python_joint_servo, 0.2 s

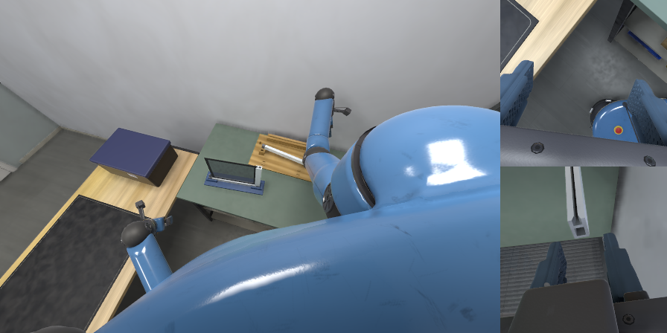R joints 41 38 63 -25 -98 -99, 453 -670 1035, -25 -34 -91, 80 -60 0, 40. L joints 8 -18 123 0 -80 158, 409 261 963, 41 6 -91, -21 -96 -16, 94. Torso joints 811. Base. Head -26 60. Camera 90 -29 1720, 45 -22 -87, -44 -90 0
right.servo_j([0.724, 0.666, 1.100, -0.439, -1.711, -1.726])
right.gripper.move(0.040)
left.servo_j([0.137, -0.317, 2.152, 0.002, -1.403, 2.756])
left.gripper.move(0.094)
torso.move(0.811)
base.move(0.000, 0.000, 0.000)
head.move(-0.458, 1.048)

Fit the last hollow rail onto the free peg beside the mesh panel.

right.servo_j([0.721, 0.657, 1.009, -0.434, -1.615, -1.700])
left.servo_j([0.135, -0.316, 2.151, 0.001, -1.403, 2.758])
